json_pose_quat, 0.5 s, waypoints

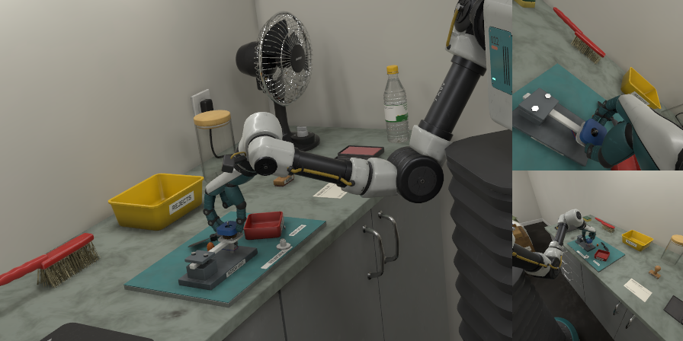R 549 -295 88, 0 0 -100, 73 -68 0, 36, tips 15 21 124, 23 73 125, 6 73 125, -10 42 56, -22 42 51. Base. Camera 709 1344 742, -13 -94 -31, -97 18 -14
{"arm": {"position": [0.549, -0.295, 0.088], "rotation": [0.000, -0.916, -0.401, -0.001], "gripper": 0.036, "thumb": [0.015, 0.021, 0.124], "index": [0.023, 0.073, 0.125], "middle": [0.006, 0.073, 0.125], "ring": [-0.010, 0.042, 0.056], "little": [-0.022, 0.042, 0.051]}, "base": [0.000, 0.000, 0.000]}

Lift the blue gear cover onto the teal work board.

{"arm": {"position": [0.562, -0.298, 0.117], "rotation": [0.000, -0.914, -0.405, -0.001], "gripper": 0.022, "thumb": [0.018, 0.049, 0.116], "index": [0.022, 0.058, 0.122], "middle": [0.006, 0.058, 0.121], "ring": [-0.010, 0.041, 0.057], "little": [-0.021, 0.041, 0.052]}, "base": [0.000, 0.000, 0.001]}
